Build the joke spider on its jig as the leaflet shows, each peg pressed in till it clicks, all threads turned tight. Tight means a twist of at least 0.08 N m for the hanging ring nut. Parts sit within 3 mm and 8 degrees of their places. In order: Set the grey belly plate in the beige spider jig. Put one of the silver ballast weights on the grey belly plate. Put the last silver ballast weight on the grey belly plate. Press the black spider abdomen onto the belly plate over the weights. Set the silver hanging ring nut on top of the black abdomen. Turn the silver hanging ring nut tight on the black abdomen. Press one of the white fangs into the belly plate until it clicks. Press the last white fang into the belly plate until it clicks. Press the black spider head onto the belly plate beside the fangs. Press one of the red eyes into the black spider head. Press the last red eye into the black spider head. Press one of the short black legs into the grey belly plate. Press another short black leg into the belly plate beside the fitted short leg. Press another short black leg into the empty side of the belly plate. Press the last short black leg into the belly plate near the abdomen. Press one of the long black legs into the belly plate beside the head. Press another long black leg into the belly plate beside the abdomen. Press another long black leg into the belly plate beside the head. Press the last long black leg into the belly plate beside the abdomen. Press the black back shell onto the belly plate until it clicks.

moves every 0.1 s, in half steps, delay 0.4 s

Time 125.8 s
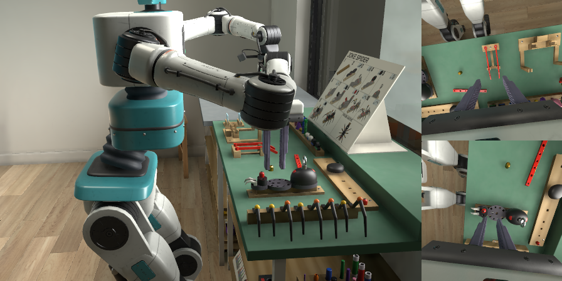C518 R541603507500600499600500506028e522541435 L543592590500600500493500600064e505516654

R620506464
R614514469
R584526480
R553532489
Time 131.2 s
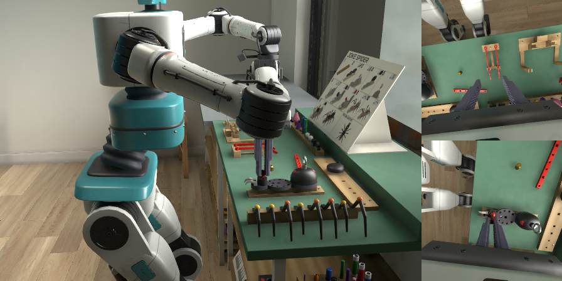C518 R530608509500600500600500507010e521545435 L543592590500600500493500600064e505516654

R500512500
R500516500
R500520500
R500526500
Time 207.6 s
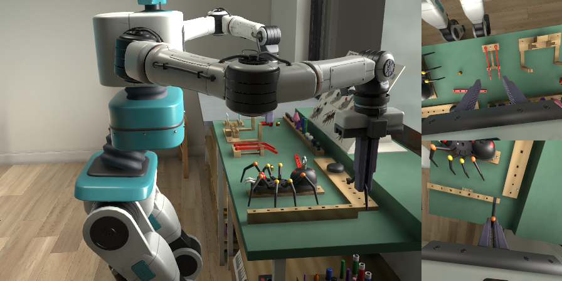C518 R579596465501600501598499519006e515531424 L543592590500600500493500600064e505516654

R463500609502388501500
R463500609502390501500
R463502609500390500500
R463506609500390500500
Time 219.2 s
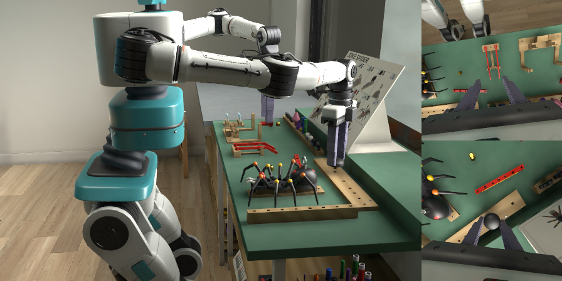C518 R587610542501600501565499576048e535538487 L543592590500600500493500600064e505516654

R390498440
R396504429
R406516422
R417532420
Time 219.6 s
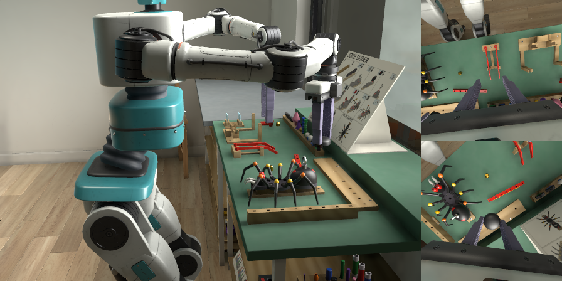C518 R573594537502600501565498576048e536532470 L543592590500600500493500600064e505516655

R440544439
R464550464
R486546485
R496538495
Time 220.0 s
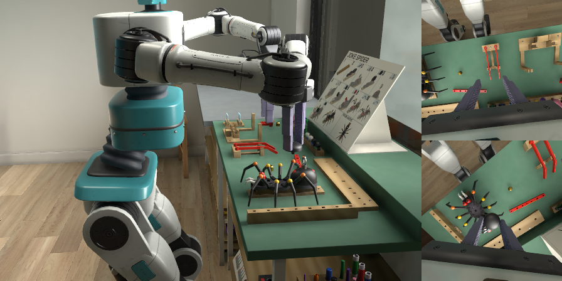C518 R550594522502600501565498576048e531535449 L543592590500600500493500600064e505516655

R500528500
R502518501
R500510500
hold
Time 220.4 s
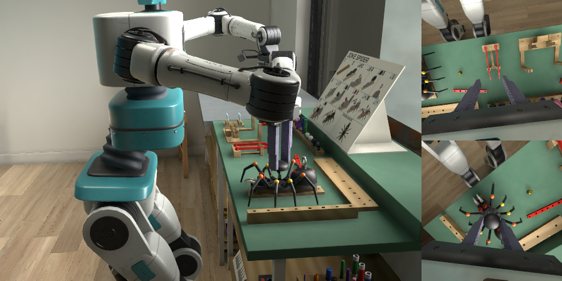C518 R542604513500600501565499576048e525539439 L543592590500600500493500600064e505516655

R500502500
hold
hold
hold
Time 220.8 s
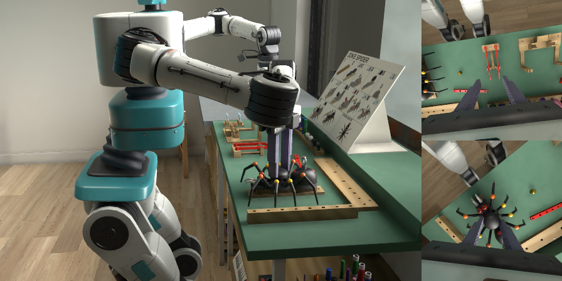C518 R542608513500600500565499576048e525542439 L543592590500600500493500600064e505516654

R500500500
R500506500500502500500
R500510500
R500512500
R500510500
R500512500
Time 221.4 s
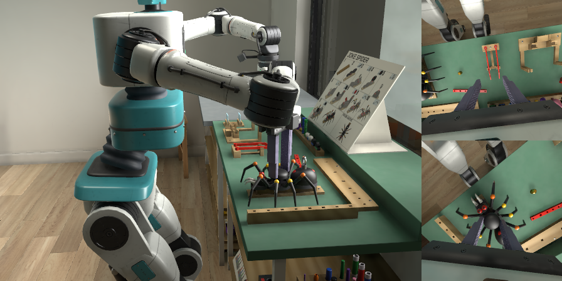C518 R542609513500600500565499576048e525542439 L543592590500600500493500600064e505516654

R500518500499500502500
R500522500
R498528499
R498532499500500500500
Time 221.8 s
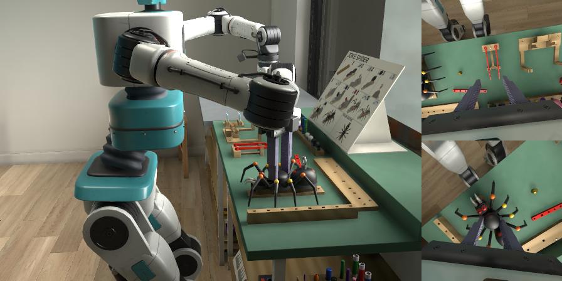C518 R542610513500600500566499575048e525542439 L543592590500600500493500600064e505516654

R498538499
R503502500
R500498500
hold
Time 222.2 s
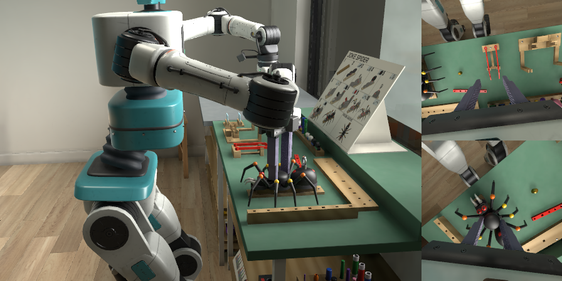C518 R542610513500600500566500575048e525542440 L543592590500600500493500600064e505516654

hold
L500500500
hold
hold
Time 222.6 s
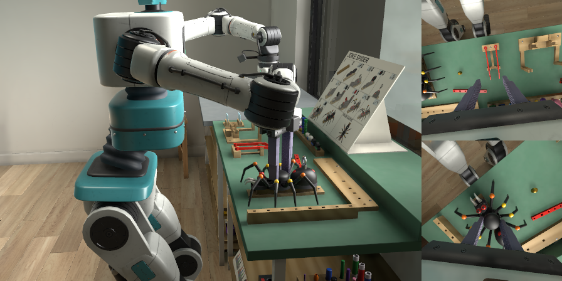C518 R542610513500600500566500575048e525543440 L543592590500600500493500600064e505516654

R500498500
R500496500
R501492498
R501492498
R500494500
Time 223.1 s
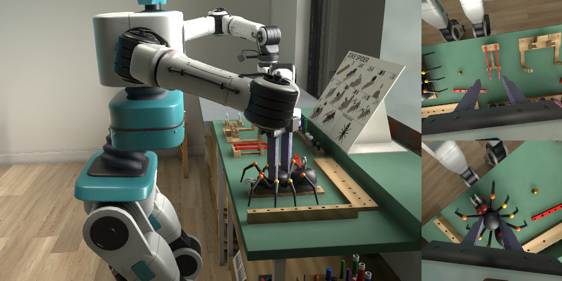C518 R542610513500600500566500575048e525543440 L543592590500600500493500600064e505516654

R498494499
hold
hold
hold
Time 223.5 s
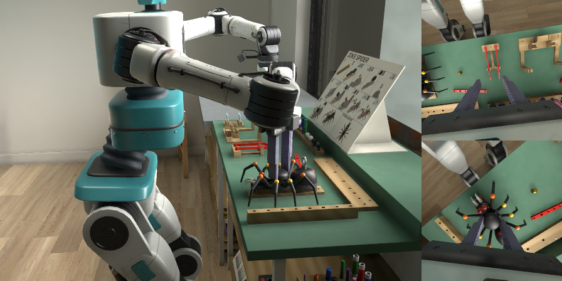C518 R542609513500600500566500575048e525542439 L543592590500600500493500600064e505516654

hold
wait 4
R499504502
R499510502
R499512502500498500500
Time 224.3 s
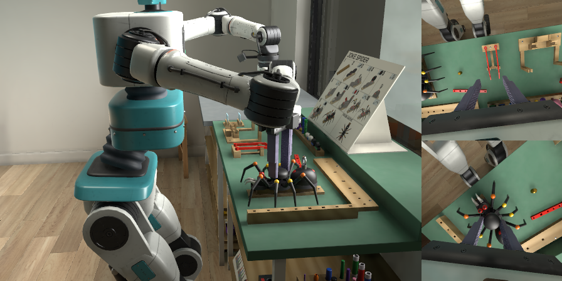C518 R542608512500600500566500575048e525542439 L543592590500600500493500600064e505516654

R502510501
R502510501
R500510500
R500514500
R500518500
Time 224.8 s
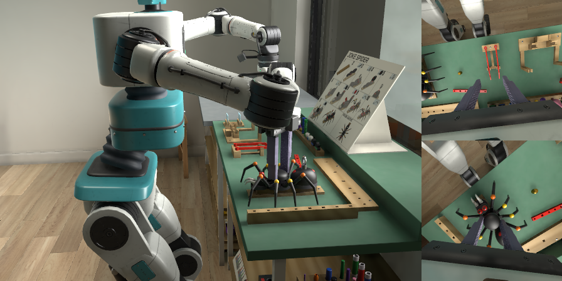C518 R541610513500600500566500576048e525542440 L543592590500600500493500600064e505516654

R499514502
R499516502
R500520500502500501500
R500526500
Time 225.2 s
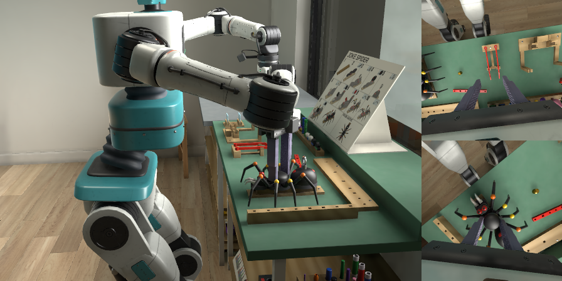C518 R542612513500600500565500576048e525543440 L543592590500600500493500600064e505516654

R500530500
R500534500
R503502500
R500502500
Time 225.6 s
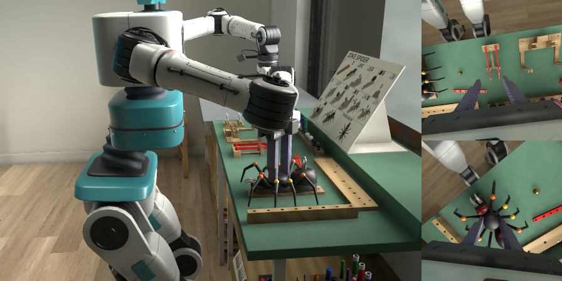C518 R542612513501600500565500576048e524543440 L543592590500600500493500600064e505516654

hold
hold
hold
hold
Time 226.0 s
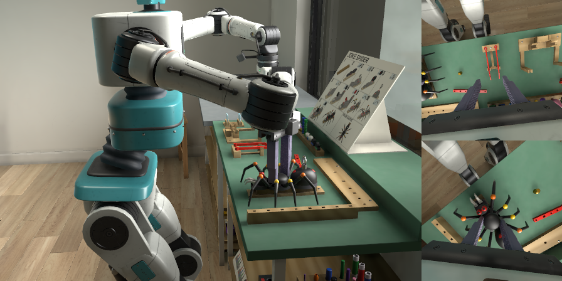C518 R542612513500600500565500576048e524544440 L543592590500600500493500600064e505516655

R500502500500500500510
R499502502500500500506
hold
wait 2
R500492500
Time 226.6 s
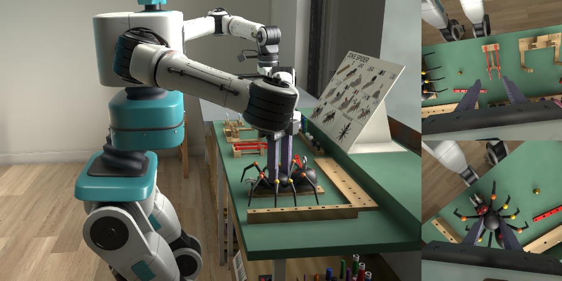C518 R542612513500600500565500576048e524544439 L543592590500600500493500600064e505516655

R500480500
R500452500
R500420497
R494400481
